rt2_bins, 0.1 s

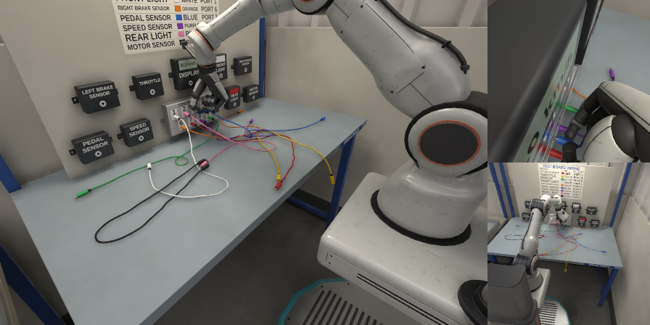R 840 -78 98, 35 39 -85, -3 -90 -43, 0, tips 21 52 155, 26 78 158, 9 64 90, -15 61 80, -32 60 73. Base. Camera 86 503 422, 57 -64 -52, -76 -65 -2

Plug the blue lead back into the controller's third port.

0 129 128 128 128 128 127 255 128 128 128 128 128 128 128 128 128 128 128 128 128 128 128 128 128 128
